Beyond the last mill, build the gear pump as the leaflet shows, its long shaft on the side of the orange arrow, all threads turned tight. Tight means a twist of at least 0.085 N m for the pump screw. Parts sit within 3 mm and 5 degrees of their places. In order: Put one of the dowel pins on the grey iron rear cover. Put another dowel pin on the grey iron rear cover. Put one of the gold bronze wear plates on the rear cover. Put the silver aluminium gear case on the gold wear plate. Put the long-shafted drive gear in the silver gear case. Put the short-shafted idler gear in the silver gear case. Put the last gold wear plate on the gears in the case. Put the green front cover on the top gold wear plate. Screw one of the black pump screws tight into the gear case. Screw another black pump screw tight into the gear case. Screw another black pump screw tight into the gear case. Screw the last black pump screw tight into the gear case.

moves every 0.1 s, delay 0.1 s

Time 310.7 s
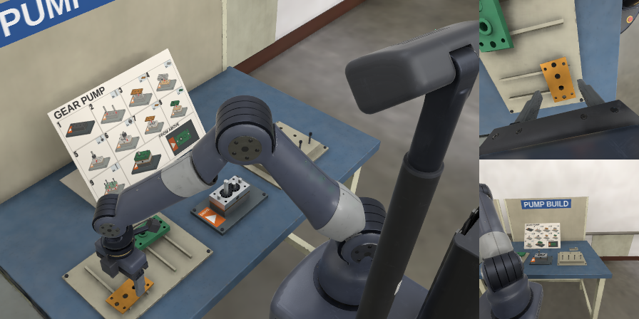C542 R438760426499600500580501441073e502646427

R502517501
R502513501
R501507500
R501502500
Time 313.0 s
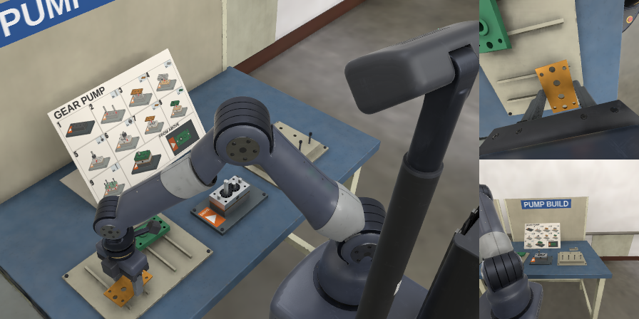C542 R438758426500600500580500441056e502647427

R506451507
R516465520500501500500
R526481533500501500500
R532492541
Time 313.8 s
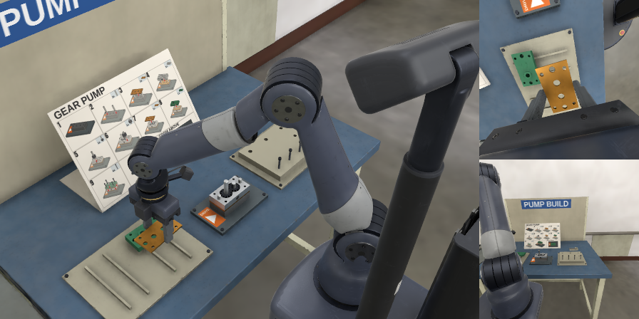C542 R458740453499600499578500438056e524631438

R533498542
R533499541500501500500
R533499542500502500500
R533499542
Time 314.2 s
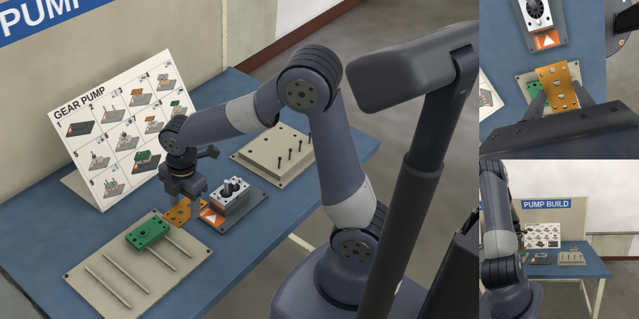C542 R472740471499600499577500436056e532629443

R533499542
R532499542500501500500
R532499541500502500500
R531500539
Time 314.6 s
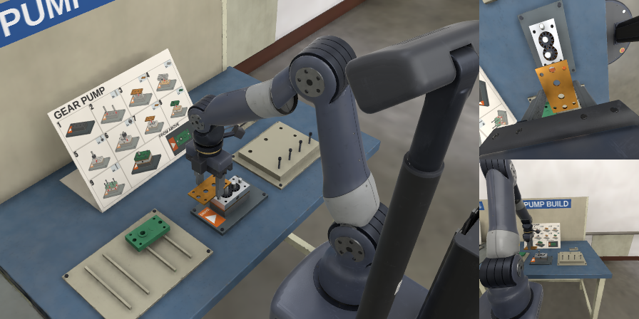C542 R484740486499600499576500435056e536628448

R528502536501501499500
R520507525
R511510514
R504507505
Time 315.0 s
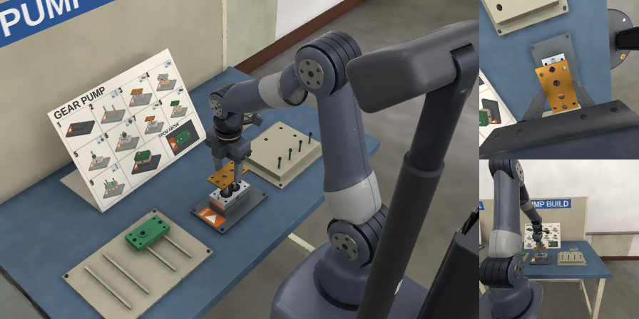C542 R495743499500600499575500434056e539629453

R501502501
hold
hold
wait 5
R501503499500501501500
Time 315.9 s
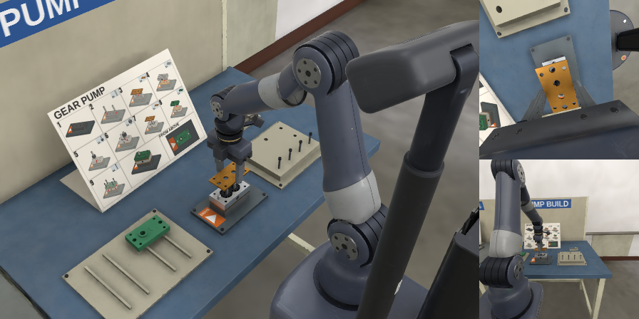C542 R495744500500600500575500434056e539630455

R501507499
R501512500
R500514500
R501515500
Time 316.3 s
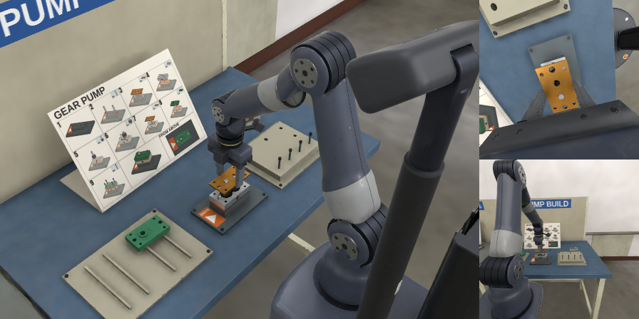C542 R495749500499600500575500434056e537631457

R501513500
R501511500
R501509499
R501509499
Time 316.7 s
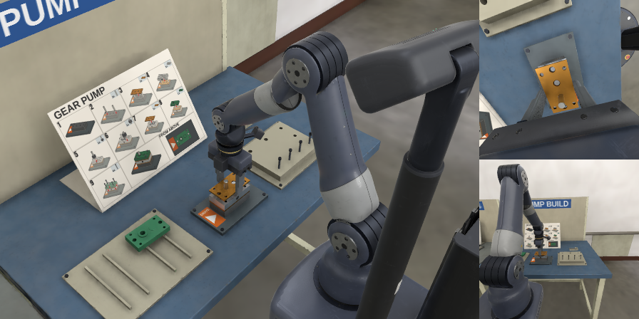C542 R495754500499600500575500434056e535633459

R501508500
R500504500
hold
R501500499
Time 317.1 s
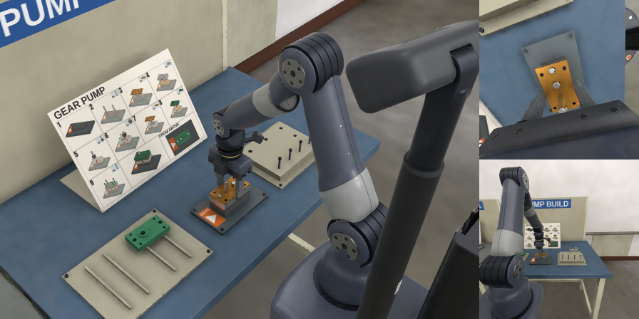C542 R495757500499600500575500434056e533634461

hold
R501500499500500500510
R501500500500500500509
hold
R500500500
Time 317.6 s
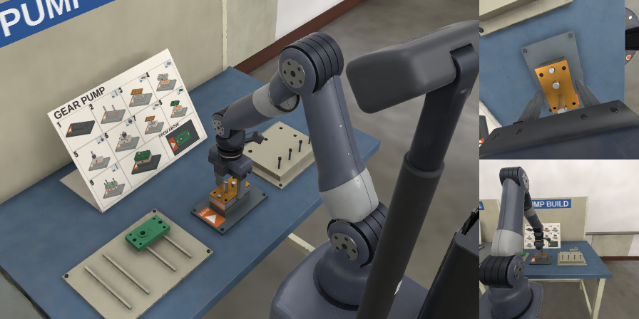C542 R495757500499600500575500434065e533634461

R500498500
R501491500
R501482500
R501473500
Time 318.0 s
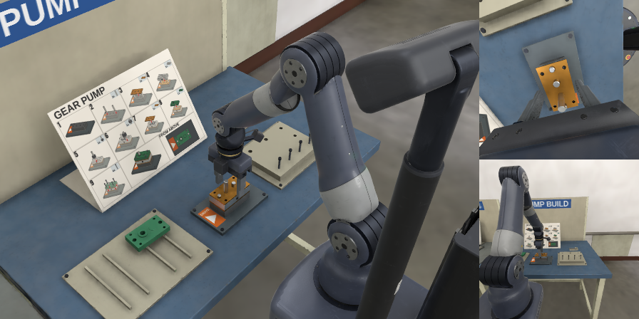C542 R495755500499600500575500434065e534633460

R498468498
R486472491
R473480484500501500508
R463490478
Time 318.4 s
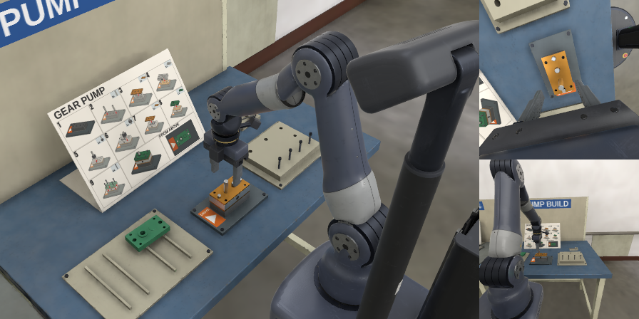C542 R489742496499600500574500433067e537630453

R457496475500501500500
R455500473
R456500473499501500500
R457500474
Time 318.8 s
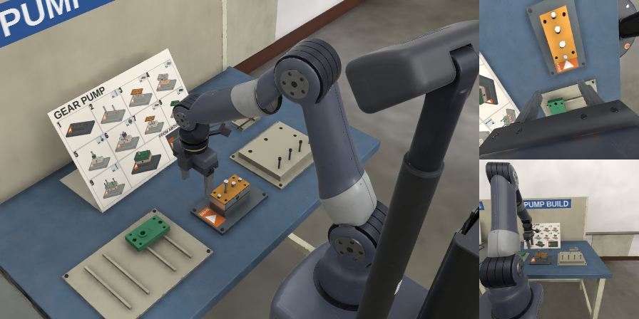C542 R470741485500600500573500432073e528633450

R456500474500501501500
R456500473500502501500
R457501474
R465509479
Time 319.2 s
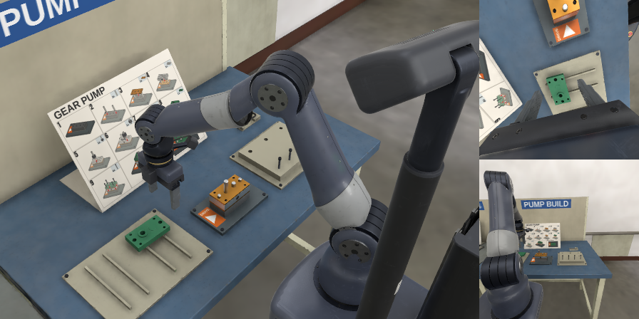C542 R453741475500600500572500431073e519636448

R475518484500501500500
R487527491
R495531497
R500527500
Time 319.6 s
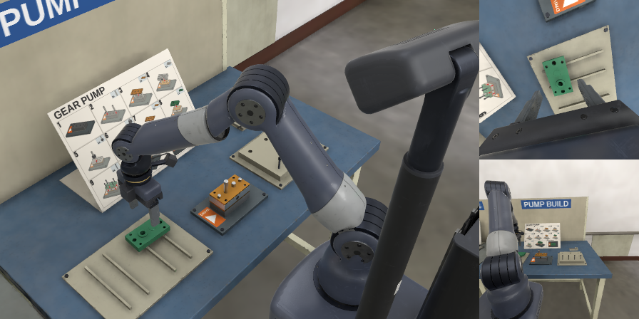C542 R443752469501600500571500430073e507645448

R502519500
R502510500500500501500
hold
hold
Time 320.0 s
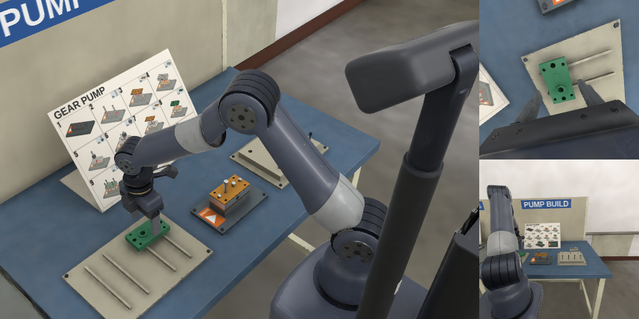C542 R443758469500600500571500430073e505647448

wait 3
R502499501
hold
hold
R501499500
hold
R501500500
R501506500
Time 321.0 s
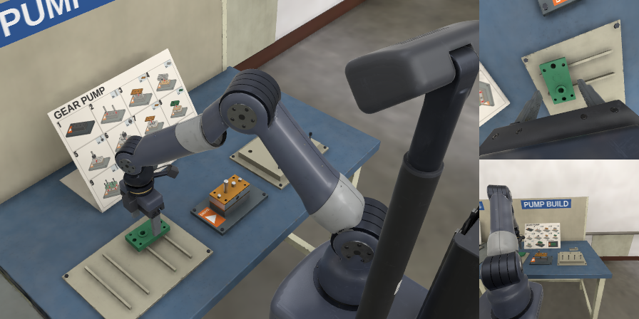C542 R443758470500600500571500430073e505646448

R501512500
R501517500
R501518500
R502514500
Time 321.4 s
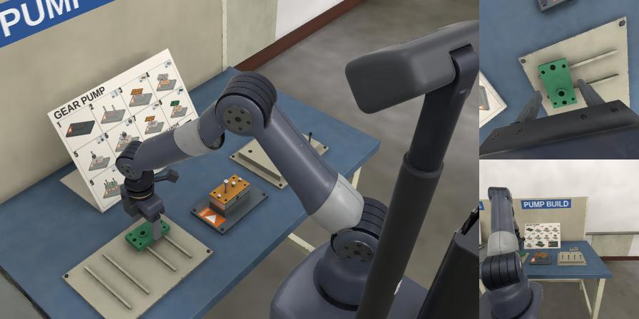C542 R443762470500600500571500430073e503649449

R502508500
R501503500
hold
hold
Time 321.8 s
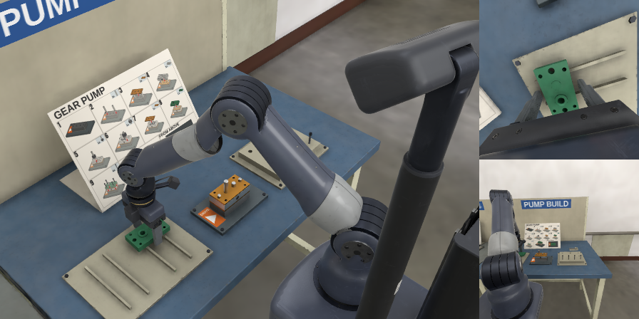C542 R443767470500600500571500430073e501651450

R501499500500500500460
R501499500500500500460
R501499500500500500460
R501499501500500500460
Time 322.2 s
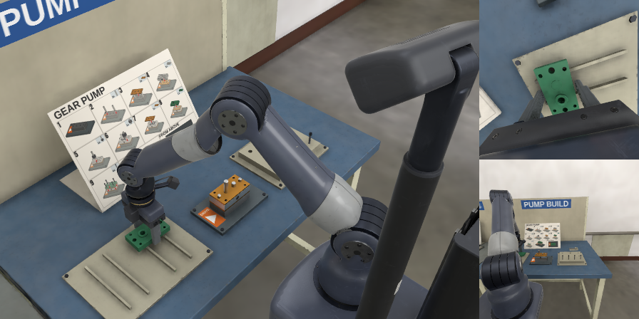C542 R443767469500600500571500430059e501651450

R501499501500500500460
R502499500500500500490
R502499500500500501490
R501499500500500500490
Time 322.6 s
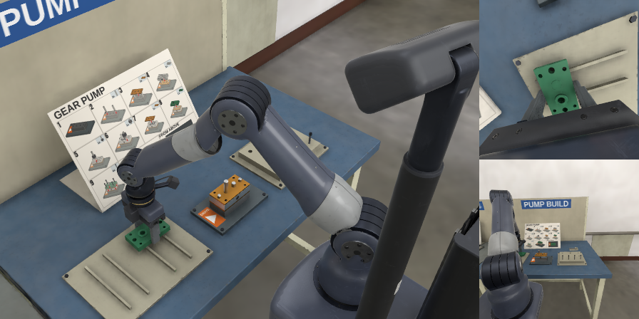C542 R443767470500600500571500430056e501651450

hold
R501499500
hold
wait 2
R501491500
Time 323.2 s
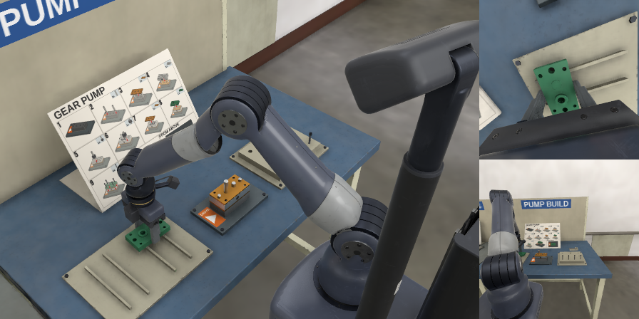C542 R443767470500600500571500430056e501651450

R501481500
R501468500
R501457500
R504450502
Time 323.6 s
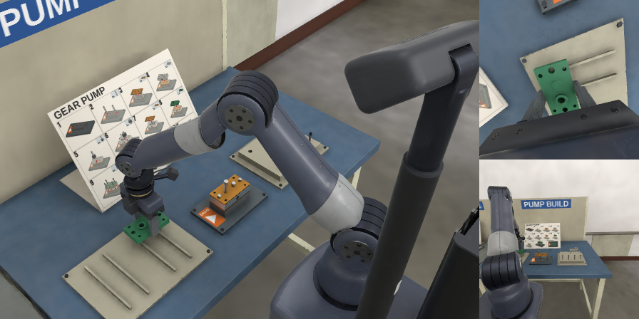C542 R443757470500600500571500430056e504647449

R509451505500499500500
R523466514
R538482522500499500500
R546493527
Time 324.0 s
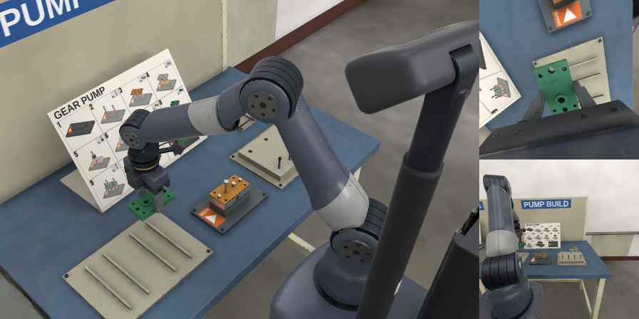C542 R452740475500600500572500431056e518637448

R547496527500499500500
R547498527
R547499527500499500500
R547499527500499500500
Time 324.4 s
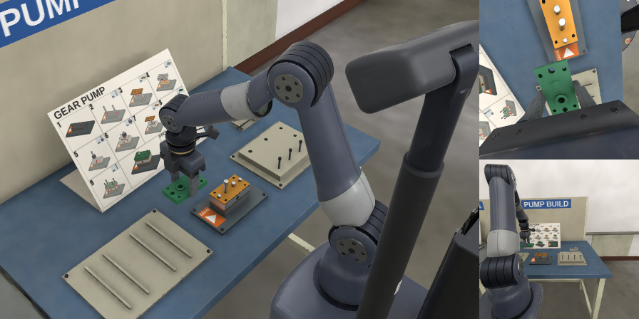C542 R472740487499600500573500432056e530631450

R547499526500499499500
R545500525500499499500
R540502523500499500500
R528506517
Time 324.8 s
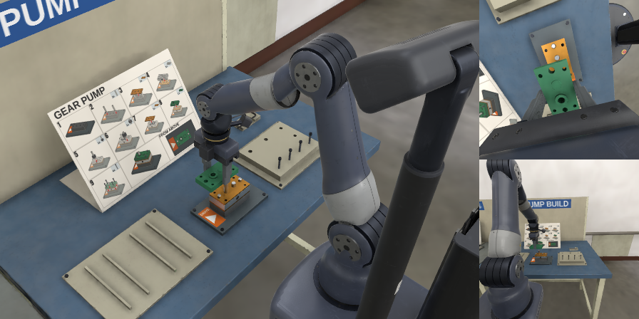C542 R491740497499600499574500433056e539629453

R516510509
R506508503
hold
hold
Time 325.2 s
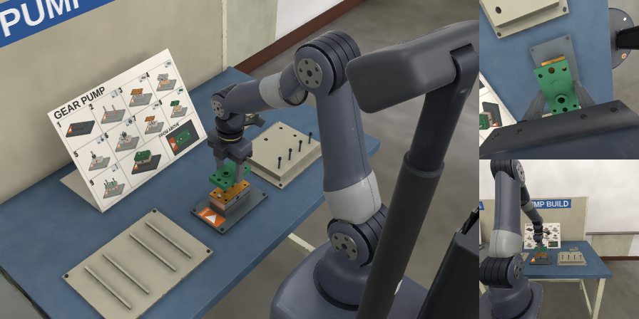C542 R495744500499600499574500433056e539629455

hold
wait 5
R500503499500499500500
R500507499
R501509500
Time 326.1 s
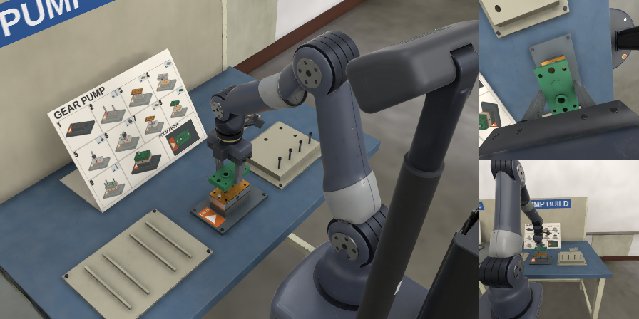C542 R495745500500600499575500434056e538630455

R501511500
R501518500
R501524500
R501529500
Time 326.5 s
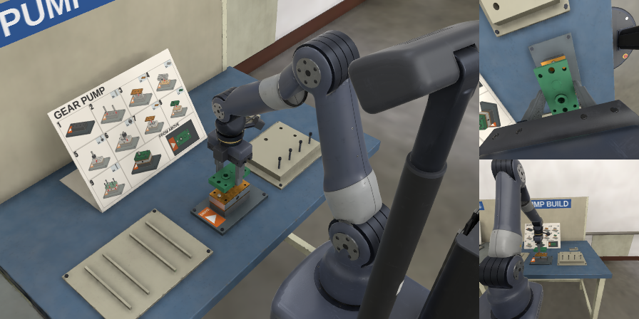C542 R495747500499600499575500434056e537630457

R500527500
R500510500
R501506500
R500504500
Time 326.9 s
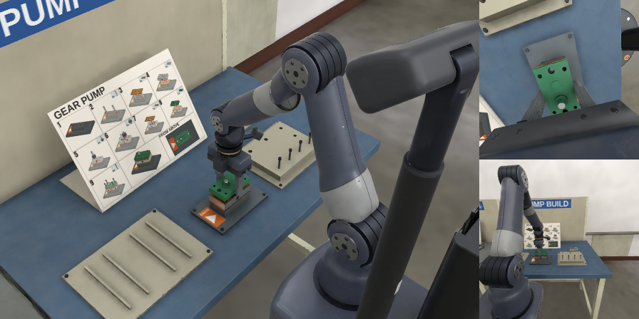C542 R495755500500600500575500434056e534633460

hold
hold
R500499499500500500510
hold
hold
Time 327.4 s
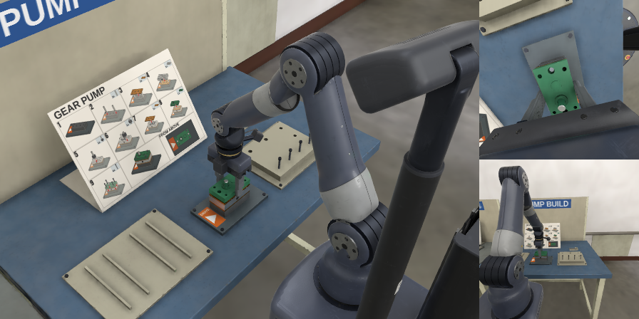C542 R495756500500600500575500434064e533634460

hold
hold
R501500500
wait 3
R501498500
R501491500
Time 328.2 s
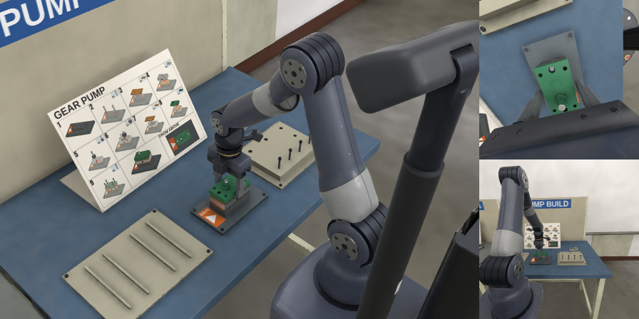C542 R495755500500600499575500434066e533633460

R501483500
R501474500500499500500
R504470503500497500500
R516475513500492500500
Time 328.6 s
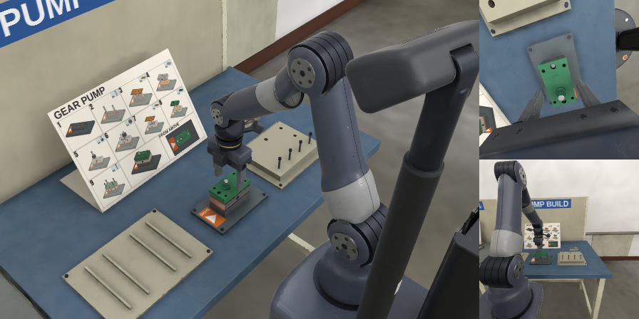C542 R495745500500600500576500435066e538630456

R528484524500487500460
R536492531500485500460
R538498533500485500463
R538500533500484500500
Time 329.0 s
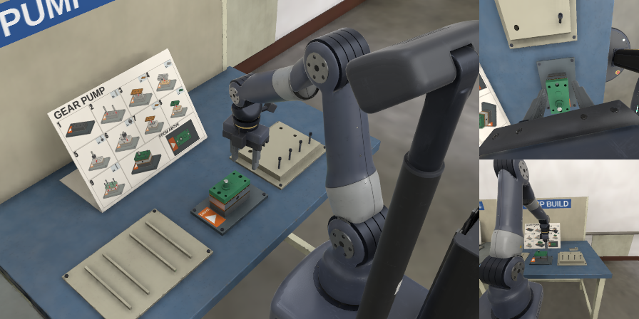C542 R507741510500600500587500450047e544629457

R538500533500484500500
R538501532500485500500
R536503531500485500500
R528513524501486499500
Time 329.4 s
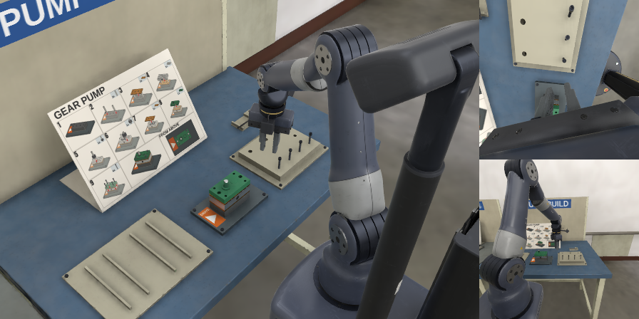C542 R523741525499600499596501471023e549630464

R519521516501489499500
R509522507500493500500
R503518502500496500500
R500510500
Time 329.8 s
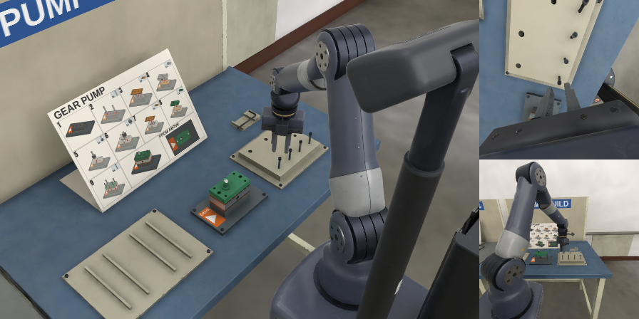C542 R530750531500600499599500486023e550635473

R500503499
hold
hold
R500507499
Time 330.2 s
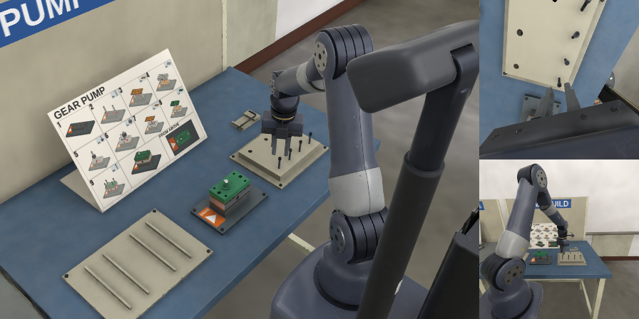C542 R530751531500600499599500486023e550635473

R500514499
R500514499
R500509499
R501504499
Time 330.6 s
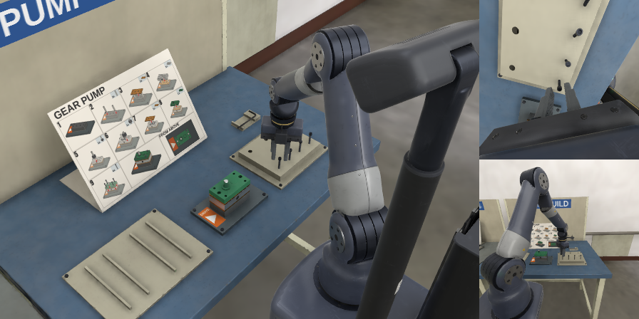C542 R530756530500600499599500486023e549637476

hold
hold
R500500500500500500477
hold
hold
